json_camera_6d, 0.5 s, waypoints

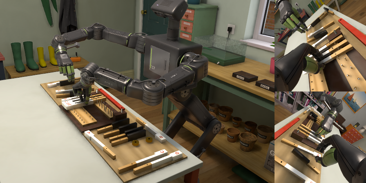R -363 -69 1534, 7 97 23, 46 17 -87, 19, tips 15 30 124, 24 64 126, 6 63 125, -10 41 66, -22 39 59. L -260 47 1423, -4 91 42, 57 37 -73, 7, tips 16 -35 124, 24 -57 126, 6 -58 125, -10 -43 56, -22 -42 51. Base. Camera 675, 4 -92 -40
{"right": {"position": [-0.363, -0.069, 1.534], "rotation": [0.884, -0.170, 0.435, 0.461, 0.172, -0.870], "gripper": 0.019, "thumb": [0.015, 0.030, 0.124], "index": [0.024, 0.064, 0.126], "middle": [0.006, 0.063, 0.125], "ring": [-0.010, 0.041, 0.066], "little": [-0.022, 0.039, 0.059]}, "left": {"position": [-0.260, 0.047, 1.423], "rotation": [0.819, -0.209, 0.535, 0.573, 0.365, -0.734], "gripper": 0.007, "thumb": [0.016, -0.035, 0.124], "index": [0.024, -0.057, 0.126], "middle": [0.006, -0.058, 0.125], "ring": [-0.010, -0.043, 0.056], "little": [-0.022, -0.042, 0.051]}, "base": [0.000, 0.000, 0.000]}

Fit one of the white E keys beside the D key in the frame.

{"right": {"position": [-0.377, -0.097, 1.596], "rotation": [0.868, -0.175, 0.465, 0.495, 0.237, -0.836], "gripper": 0.013, "thumb": [0.015, 0.033, 0.124], "index": [0.024, 0.060, 0.125], "middle": [0.007, 0.061, 0.125], "ring": [-0.010, 0.041, 0.066], "little": [-0.021, 0.039, 0.059]}, "left": {"position": [-0.261, 0.044, 1.421], "rotation": [0.818, -0.209, 0.536, 0.574, 0.365, -0.733], "gripper": 0.012, "thumb": [0.016, -0.032, 0.124], "index": [0.024, -0.060, 0.126], "middle": [0.006, -0.061, 0.125], "ring": [-0.010, -0.042, 0.056], "little": [-0.022, -0.042, 0.051]}, "base": [0.000, 0.000, 0.000]}
